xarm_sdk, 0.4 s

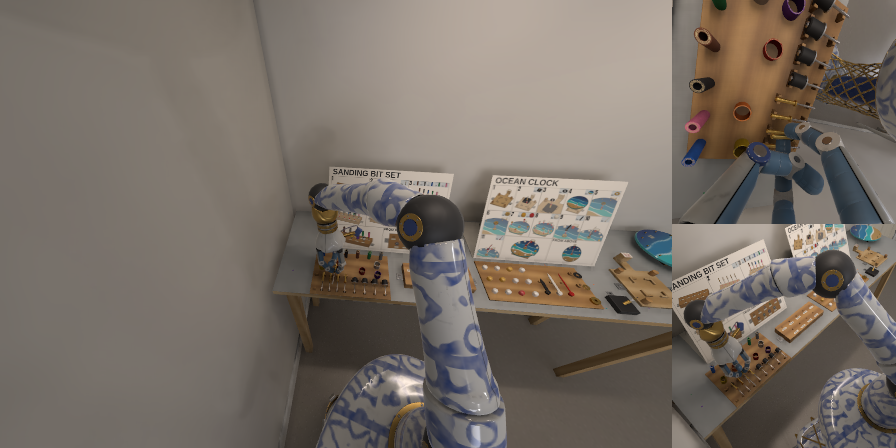R 388 326 915, -22 -24 -95, -97 -5 24, 15, tips 0 28 99, 8 4 148, -9 4 148. Base. Camera 15 180 1541, 64 25 -72, 36 -93 0
arm.set_servo_cartesian([387.5, 325.8, 915.2, 165.8, -12.6, -83.9])
arm.set_gripper_position(93)
arm.move_thumb(0.0, 28.0, 99.4)
arm.move_index(8.4, 4.2, 147.7)
arm.move_middle(-9.0, 3.9, 147.9)
base.move(0.0, 0.0, 0.0)

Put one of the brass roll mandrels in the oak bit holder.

arm.set_servo_cartesian([434.5, 215.9, 938.1, 186.4, -15.8, -96.9])
arm.set_gripper_position(4)
arm.move_thumb(0.0, 27.9, 99.4)
arm.move_index(0.0, 2.8, 143.9)
arm.move_middle(-0.3, 2.2, 144.2)
base.move(0.1, 0.0, 0.0)
